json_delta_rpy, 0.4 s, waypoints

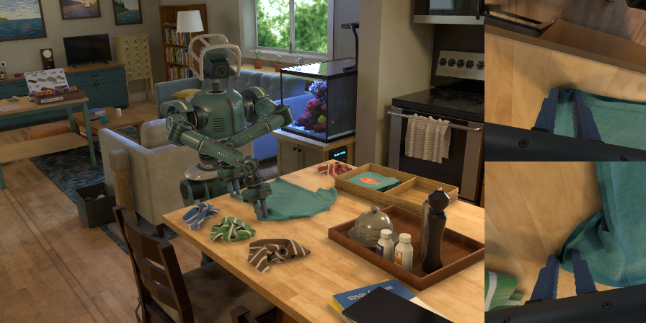R 590 -186 15, 24 5 -97, -1 100 5, 20. L 338 -138 15, 17 4 -99, -3 100 3, 20. Base. Camera 1931 -1220 843, -77 55 -33, 59 80 -5

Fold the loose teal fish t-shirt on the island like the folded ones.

{"right": {"position": {"x": 0.4, "y": 3.3, "z": -1.9}, "rotation": {"roll": -0.2, "pitch": 0.3, "yaw": 0.0}, "grip": 0.08}, "left": {"position": {"x": 0.3, "y": 4.0, "z": -0.9}, "rotation": {"roll": -0.1, "pitch": 0.0, "yaw": 0.0}, "grip": 0.08}, "base": {"forward": 0.1, "left": -0.2, "turn_left": 0.0}}
